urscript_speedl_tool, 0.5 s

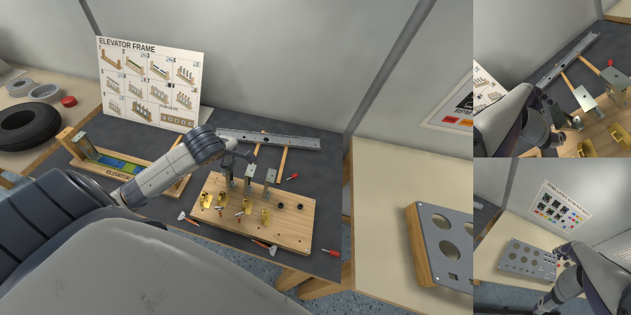R 580 143 -54, 0 100 0, 56 0 83, 96, tips 15 -12 123, 21 106 124, 4 106 125, -13 107 122, -28 104 102. L -24 537 395, 0 100 -1, -31 -1 -95, 39, tips 15 -10 124, 15 -84 125, 6 -44 74, -10 -40 66, -21 -39 59. Base. Camera 699, 0 79 62, 100 0 0

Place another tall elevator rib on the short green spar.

speedl(in_tool([0.000, 0.000, 0.000, 0.00, 0.00, 0.00]), a=5) # right
rq_move(0) # right
set_thumb([0.000, 0.000, 0.000]) # right
set_index([0.000, 0.000, 0.000]) # right
set_middle([0.000, 0.000, 0.000]) # right
set_ring([0.000, 0.000, 0.000]) # right
set_little([0.000, 0.000, 0.000]) # right
speedl(in_tool([-0.001, -0.001, 0.028, 0.00, 0.00, 0.00]), a=5) # left
rq_move(156) # left
set_thumb([0.000, -0.004, 0.000]) # left
set_index([0.000, 0.006, 0.000]) # left
set_middle([0.000, 0.000, 0.000]) # left
set_ring([0.000, 0.000, 0.000]) # left
set_little([0.000, 0.000, 0.000]) # left
set_base([0.000, 0.000, 0.000])
